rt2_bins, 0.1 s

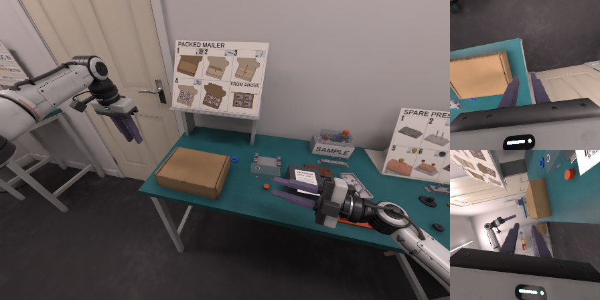R 468 -157 161, 45 88 -13, -37 5 -93, 32. L 660 356 203, 14 -4 -99, 26 97 0, 32. Base. Head 0 39. Camera 155 1 564, 77 1 -64, 1 -100 0

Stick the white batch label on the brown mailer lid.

0 127 114 125 127 128 120 192 128 128 128 128 128 128 191 128 128 128 128 128
